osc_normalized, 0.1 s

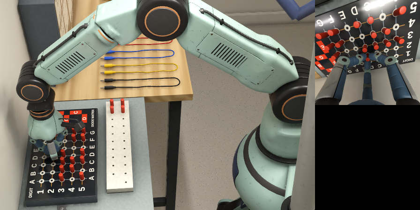R 547 172 54, -1 0 -100, 40 92 0, 7, tips 0 -11 146, 11 6 146, -10 6 146. Base. Camera 57 838 1036, 20 -67 -72, -96 -29 1

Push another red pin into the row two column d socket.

[0.000, 0.000, 0.050, 0.000, 0.000, 0.000, 0.83, 0.000, 0.000, 0.000, 0.000, 0.000, 0.000, 0.000, 0.000, 0.000, 0.000, 0.000, 0.000]
